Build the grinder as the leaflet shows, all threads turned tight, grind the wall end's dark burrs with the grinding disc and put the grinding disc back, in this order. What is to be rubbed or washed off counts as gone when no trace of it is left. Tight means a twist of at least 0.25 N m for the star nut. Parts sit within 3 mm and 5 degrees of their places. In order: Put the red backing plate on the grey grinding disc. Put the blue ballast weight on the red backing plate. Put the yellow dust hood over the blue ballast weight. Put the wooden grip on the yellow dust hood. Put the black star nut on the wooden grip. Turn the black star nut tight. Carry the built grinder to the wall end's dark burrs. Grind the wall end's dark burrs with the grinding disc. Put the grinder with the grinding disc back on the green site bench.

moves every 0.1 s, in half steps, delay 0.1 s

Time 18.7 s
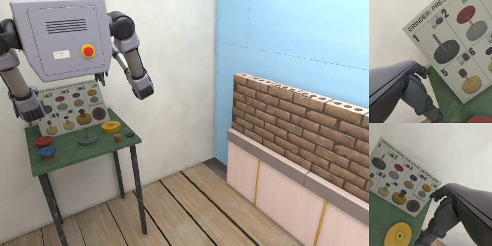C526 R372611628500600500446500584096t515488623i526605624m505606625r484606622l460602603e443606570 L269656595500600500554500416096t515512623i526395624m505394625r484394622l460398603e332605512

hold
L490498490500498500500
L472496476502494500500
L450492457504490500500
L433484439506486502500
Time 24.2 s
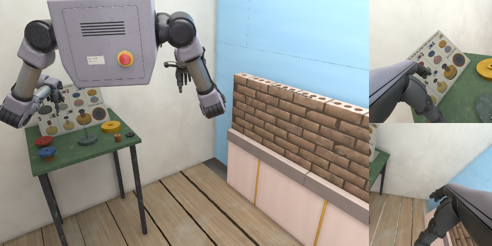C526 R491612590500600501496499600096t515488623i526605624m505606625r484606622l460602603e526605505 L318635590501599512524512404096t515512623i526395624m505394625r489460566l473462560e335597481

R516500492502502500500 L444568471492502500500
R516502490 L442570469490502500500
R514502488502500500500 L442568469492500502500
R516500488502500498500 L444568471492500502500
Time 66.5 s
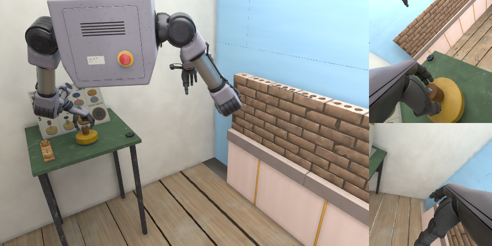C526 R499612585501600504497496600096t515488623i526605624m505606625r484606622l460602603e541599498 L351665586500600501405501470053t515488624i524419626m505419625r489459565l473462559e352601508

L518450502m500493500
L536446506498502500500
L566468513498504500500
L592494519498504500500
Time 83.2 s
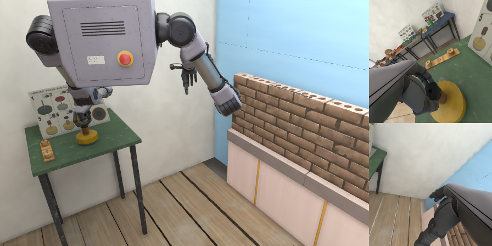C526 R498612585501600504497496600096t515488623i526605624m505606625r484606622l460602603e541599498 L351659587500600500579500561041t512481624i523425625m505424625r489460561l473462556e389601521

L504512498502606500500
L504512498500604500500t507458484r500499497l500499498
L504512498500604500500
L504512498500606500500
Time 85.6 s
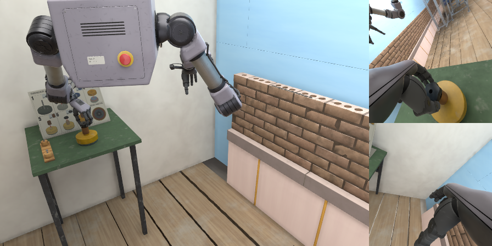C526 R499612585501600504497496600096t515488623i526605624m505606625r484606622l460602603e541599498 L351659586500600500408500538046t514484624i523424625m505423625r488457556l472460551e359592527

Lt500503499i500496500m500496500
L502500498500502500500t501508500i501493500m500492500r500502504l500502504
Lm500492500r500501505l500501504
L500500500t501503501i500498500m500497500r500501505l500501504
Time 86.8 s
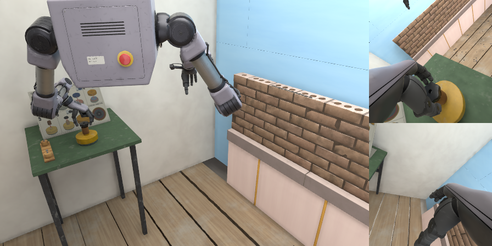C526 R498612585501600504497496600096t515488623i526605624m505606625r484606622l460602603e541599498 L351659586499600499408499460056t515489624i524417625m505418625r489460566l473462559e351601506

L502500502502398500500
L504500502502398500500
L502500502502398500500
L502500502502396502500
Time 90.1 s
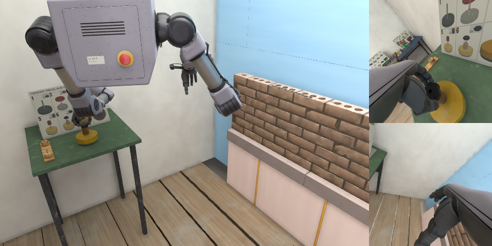C526 R498612585501600504497496600096t515488623i526605624m505606625r484606622l460602603e541599498 L351659587500600500600500509041t513481624i523426625m505424625r488459558l473462553e391607509

L504514496500604500500
L504514496500602500500r500499499l500499499
L504512496500606500500
L504512496500606498500
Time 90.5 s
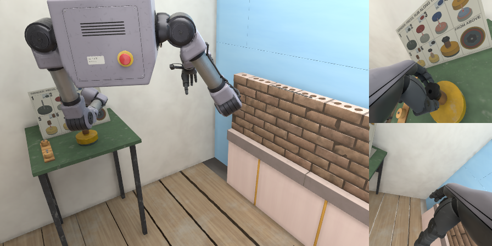C526 R498612585501600504497496600096t515488623i526605624m505606625r484606622l460602603e541599498 L351659587500600499577500437041t513481624i523426625m505424625r488458556l472461552e386612492

L502514494500606498500l500499499
L502514494500606498500
L502512494500604498500
L502514494500604498500
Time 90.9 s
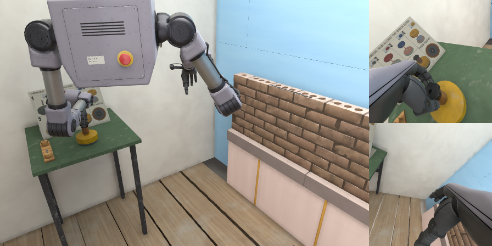C526 R498612585501600504497496600096t515488623i526605624m505606625r484606622l460602603e541599498 L351659587499600500509500400041t514482624i523426625m505425625r488457556l472460551e370611484

L502514494500606498500
L500514494498606498500
L500514496498606496500
L500514496498606496500
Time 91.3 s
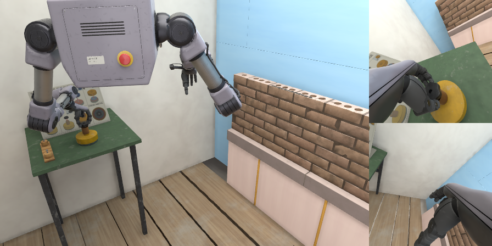C526 R498612585501600504497496600096t515488623i526605624m505606625r484606622l460602603e541599498 L351659587498600500443499418041t514482624i523426625m505425625r488457556l472460551e356607488

L498512496498604498500
L498512496498604498500
L498514496498604498500
L498512496498602500500t503461487i498519495m500519494
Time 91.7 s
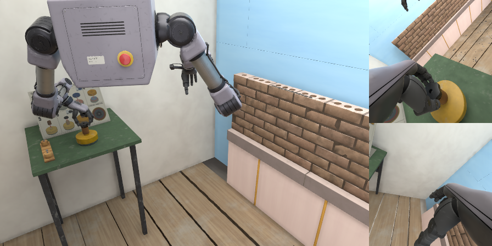C526 R498612585501600504497496600096t515488623i526605624m505606625r484606622l460602603e541599498 L351659586499600501402500483041t515481624i523426625m505425625r488457556l472460551e351600507

L500508496498584500500t501482496i499509498m500509498
L500502498498558500500t500501500i500501500m500501500
L500502498498532500500t500501500i500501500m500501500
L500502498498514500500t500501500i500499500m500500499
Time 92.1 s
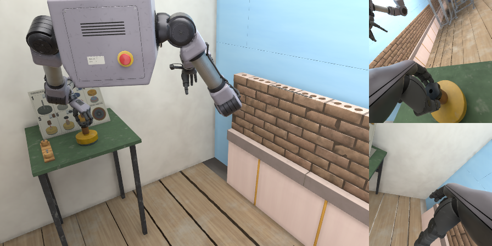C526 R499612585501600504497496600096t515488623i526605624m505606625r484606622l460602603e541599498 L351659586500600501407500537045t516484624i523424625m505424625r488457556l472460551e358592527

Lm500499500
Lt500501500i500498500m500498500
Lt500505500i500495500m500495500r500501502l500501501
Lt500508500i501493500m500492500r500501505l500501504
Lt500505500i500495500m500494500r500502506l501502505
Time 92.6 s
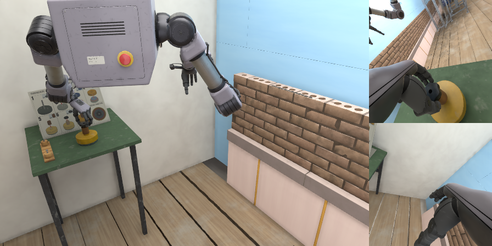C526 R498612585501600504497496600096t515488623i526605624m505606625r484606622l460602603e541599498 L351659586500600500408500539049t515485624i523422625m505421625r488458556l472460551e359592528

L500500500500496500500t500501500i500498500m500498500r500502506l501502506
L502498500500482500500m500501500r500501505l500501504
L500498498500464500500m500502500l500500503
L500500498500436500500r500500502
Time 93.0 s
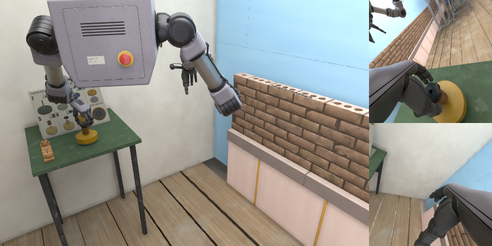C526 R499612585501600504497496600096t515488623i526605624m505606625r484606622l460602603e541599498 L351659586500600500406500533058t515490624i524417625m505416625r489460564l473463558e358593526

L500500498500410500500l500500501
L502500498500398500500r500500501
L502500500502396500500
L504500500502396500500
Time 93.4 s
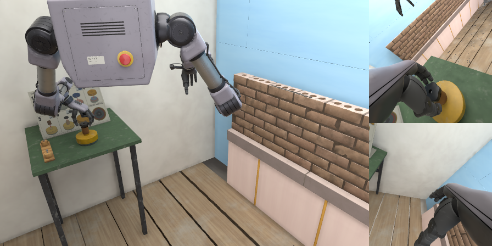C526 R498612585501600504497496600096t515488623i526605624m505606625r484606622l460602603e541599498 L351659586499600499407499464057t515489624i524417625m505417625r489460566l473462559e350602502

L502500500502396500500
L504502502504396500500
L502500502504396500500
L502500502502396500500
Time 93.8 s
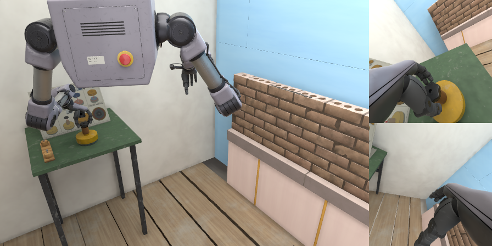C526 R498612585501600504497496600096t515488623i526605624m505606625r484606622l460602603e541599498 L351659586500600499451499413057t515489624i524417625m505417625r489460566l473462559e355607488

L502500504502398502500
L502500504502394504500
L502500502500396504500
L500500504500398502500
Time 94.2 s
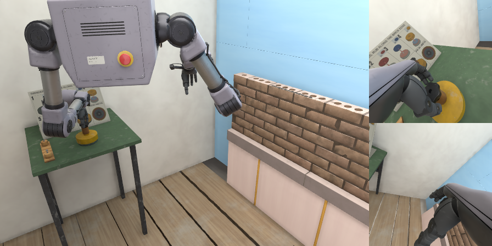C526 R499612585501600504497496600096t515488623i526605624m505606625r484606622l460602603e541599498 L352659586501600500538499407057t515489624i524417625m505417625r489460566l473462559e379612485

L500500504500398502500
L500500502500396504500
L500500504498398504500
L498500504498396502500
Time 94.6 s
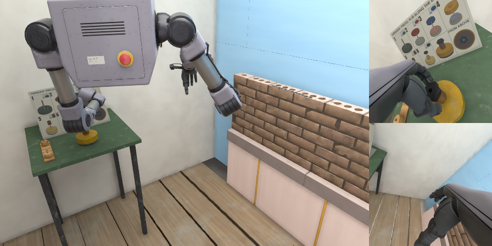C526 R499612585501600504497496600096t515488623i526605624m505606625r484606622l460602603e541599498 L352659587501600501587499451057t515489624i524417625m505417625r489460566l473462559e388611494

L498498502498396502500
L498498500498396502500
L498498502498396502500
L496496500498398500500
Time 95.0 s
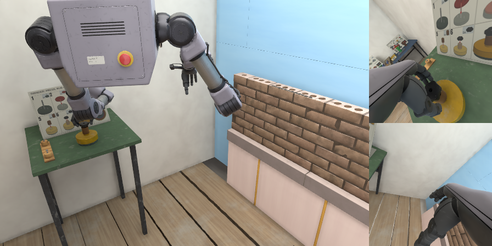C526 R499612585501600504497496600096t515488623i526605624m505606625r484606622l460602603e541599498 L351659587501600501593499537057t515489624i524417625m505417625r489460566l473462559e389603518

L496496498498400500500t500498500i500502500m500501500
L498496498496424500500t500495500i500505500m500505500
L498496498496450500500
L500498498498474500500t499495500i500505500m500505500
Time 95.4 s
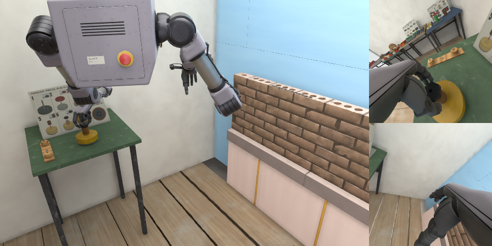C526 R498612585501600504497496600096t515488623i526605624m505606625r484606622l460602603e541599498 L351659587500600501556499583054t516488624i524419625m505419625r489460566l473462559e385595531

L500500500t499496500i500505500m500505500
Lt500496500
Lt501500500i500500501m500500501
L500502500500504498500t501484497i499507499m500506498r500500499l500500499
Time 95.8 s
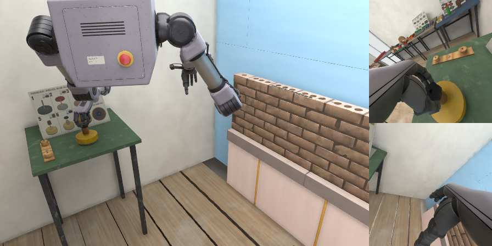C526 R498612585501600504497496600096t515488623i526605624m505606625r484606622l460602603e541599498 L350659587499600500546500589045t515484624i523424625m505424625r489460566l473462559e384593534

L500508500500516498500t502468491i499515496m500514495r500500497l500500497
L502514500500536500500t504457485i498522494m500521492
L502512500500566500500t504459485m500520493r500500497
L504512500500592500500t505458485i498522495m500522493r500500497l500500498
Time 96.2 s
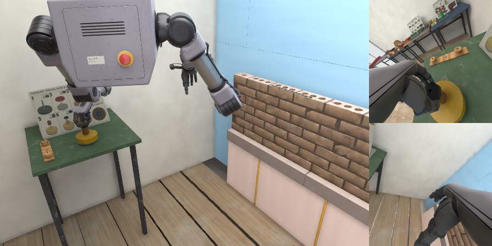C526 R498612585501600504497496600096t515488623i526605624m505606625r484606622l460602603e541599498 L350659587500600500557500582041t514481624i523426625m505424624r489460564l473462557e385595531

L504512498500604500500l500500498
L504512498500604500500r500500497l500500498
L506512496500606500500t507458484r500499497l500499498
L506512496500604500500
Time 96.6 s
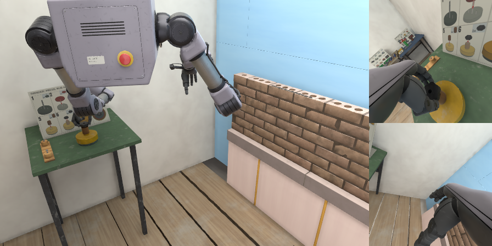C526 R498612585501600504497496600096t515488623i526605624m505606625r484606622l460602603e541599498 L351659588501600500599499514041t513481624i523426625m505425624r489460560l473462554e391607508

L504512496500606500500r500499497l500499498
L504512496500606500500
L504512494502606500500
L502512494502604498500t507458484r500499499l500499499
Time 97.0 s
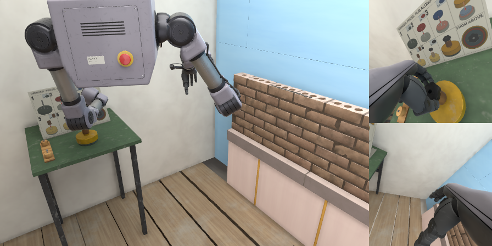C526 R498612585501600504497496600096t515488623i526605624m505606625r484606622l460602603e541599498 L351659587500600499585500447041t513481624i523426625m505425624r488459557l473461552e388611494

L502512494500606498500
L502512494500604500500
L502512494500602500500
L502512494500604498500
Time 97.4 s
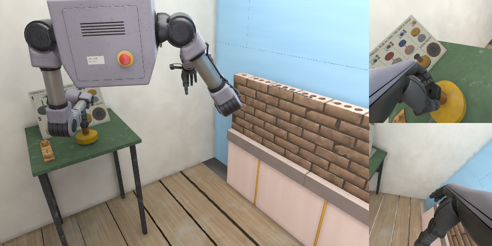C526 R498612585501600504497496600096t515488623i526605624m505606625r484606622l460602603e541599498 L352659587499600500522500402041t515482624i523426625m505425624r488458556l472460551e373612484

L500512496500604498500
L500512496498604498500
L500512496498604498500
L500512496498604496500
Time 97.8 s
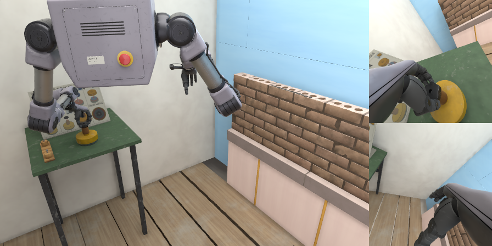C526 R498612585501600504497496600096t515488623i526605624m505606625r484606622l460602603e541599498 L351659586498600500438499422041t516482624i523426625m505426624r488458556l472460551e352605493

L500512496498604498500
L498512496498606498500
L498512496498602498500
L500510496498600498500t502467490i499517496m500515496r500499500
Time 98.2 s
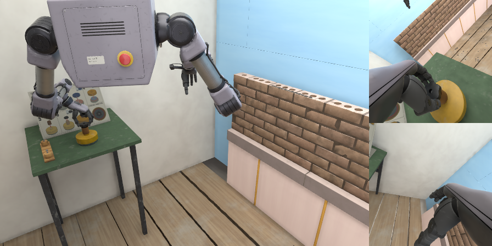C526 R498612585501600504497496600096t515488623i526605624m505606625r484606622l460602603e541599498 L351659586499600500402499478041t517481624i523426625m505425624r488458556l472460551e352600509

L500506496498578500500t500489498i500506499m500506499r500499500
L500502498498550500500t500501500i500501500m500501500r500501500
L502500498498524500500i500499500m500500499r500501500
Lt500501500
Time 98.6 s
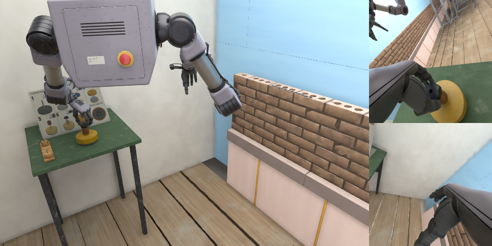C526 R499612585501600504497496600096t515488623i526605624m505606625r484606622l460602603e541599498 L351659586500600501406500535043t516483624i523425625m505425625r488457556l472460551e358593527

L500502498i500499500m500499500
Lt500502500i500497500m500497500
Lt500506500i501494500m500493501r500501503l500501502
L500500500500502500500t499507500i501494500m500491501r500501505l500501504
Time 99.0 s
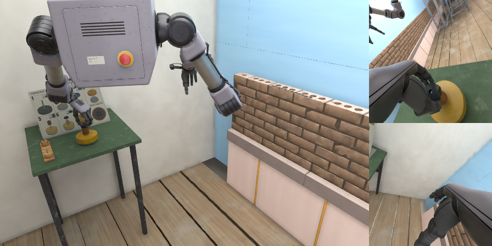C526 R499612585501600504497496600096t515488623i526605624m505606625r484606622l460602603e541599498 L351659586500600500408500538047t517485624i523423625m505423625r488458556l472460551e359592528

L500500500t499504500m500495500r500501505l501502505
Lt499500500i500499500m500499500r500501506l500501505
L500500500500488500500m500502500r500501505l500501504
L500498500500470500500
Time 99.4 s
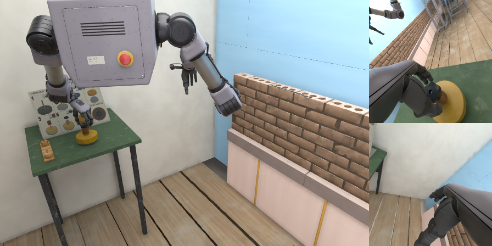C526 R499612585501600504497496600096t515488623i526605624m505606625r484606622l460602603e541599498 L351659586500600500408500539059t516490624i524418625m505416625r489459562l473462556e359592528

L500498498500444500500r500500502
L500500498500416500500l500500501
L502500498500400500500
L504500498502394500500
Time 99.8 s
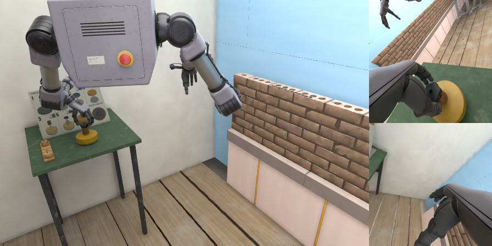C526 R499612585501600504497496600096t515488623i526605624m505606625r484606622l460602603e541599498 L351659586499600499400499499057t515489624i524418625m505417625r489460566l473462559e353597516

L504500500502396500500
L502500500502394498500
L502500502504398500500
L502500502502396500500
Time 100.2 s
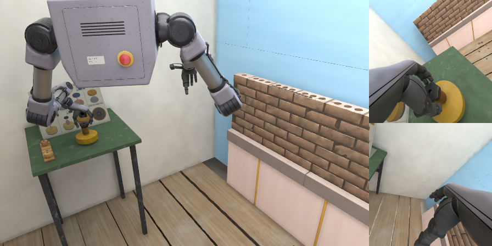C526 R499612585501600504497496600096t515488623i526605624m505606625r484606622l460602603e541599498 L351659586500600499431499428057t515489624i524418625m505417625r489460566l473462560e351604493

L504500502502398500500
L502500504502398502500
L500502504502398504500
L500500504500396504500
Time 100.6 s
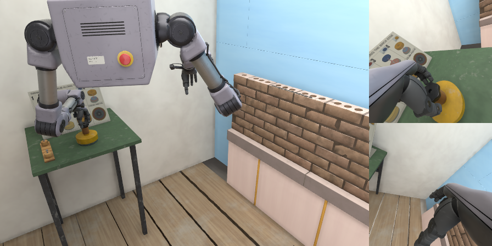C526 R499612585501600504497496600096t515488623i526605624m505606625r484606622l460602603e541599498 L352659586501600499502499400057t515489624i524418625m505417625r489460566l473462560e367611483

L502500502500396502500
L500500504500396504500
L500500502500394504500
L500498504500396502500
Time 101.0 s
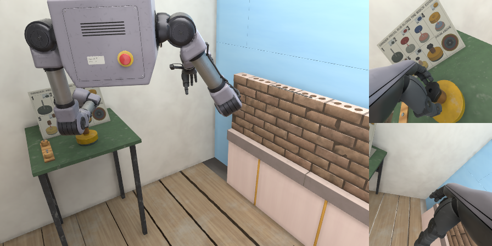C526 R499612585501600504497496600096t515488623i526605624m505606625r484606622l460602603e541599498 L351659587501600500572499431057t515489624i524418625m505417625r489460566l473462560e385612490

L498500504498396502500
L498498504498396502500
L498498502498396502500
L498498500496396502500
